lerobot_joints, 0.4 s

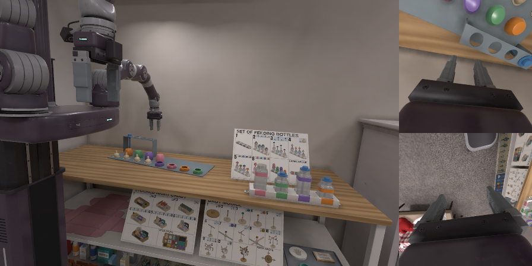R joints 12 -9 19 116 0 54 -12, 329 -247 440, 0 0 -100, 0 100 0, 94. L joints 89 64 14 50 0 45 0, 70 762 202, 0 13 -99, -100 2 0, 42. Torso joints 864. Base. Camera 627 -686 455, -16 97 -17, 98 17 5
{"right_j1.pos": 12.5, "right_j2.pos": -9.1, "right_j3.pos": 19.5, "right_j4.pos": 115.6, "right_j5.pos": 0.0, "right_j6.pos": 54.1, "right_j7.pos": -12.5, "right_grip.pos": 100, "left_j1.pos": 89.0, "left_j2.pos": 63.6, "left_j3.pos": 13.6, "left_j4.pos": 49.7, "left_j5.pos": 0.0, "left_j6.pos": 45.3, "left_j7.pos": -0.4, "left_grip.pos": 45, "t1.pos": 864.5, "forward.pos": 0.0, "left.pos": 0.0, "turn_left.pos": 0.0}

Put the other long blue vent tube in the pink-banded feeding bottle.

{"right_j1.pos": 12.5, "right_j2.pos": -8.8, "right_j3.pos": 19.5, "right_j4.pos": 115.4, "right_j5.pos": 0.0, "right_j6.pos": 54.1, "right_j7.pos": -12.5, "right_grip.pos": 100, "left_j1.pos": 88.9, "left_j2.pos": 63.5, "left_j3.pos": 13.7, "left_j4.pos": 49.8, "left_j5.pos": -0.1, "left_j6.pos": 45.2, "left_j7.pos": -0.2, "left_grip.pos": 45, "t1.pos": 864.5, "forward.pos": -105.7, "left.pos": 2.5, "turn_left.pos": 0.0}
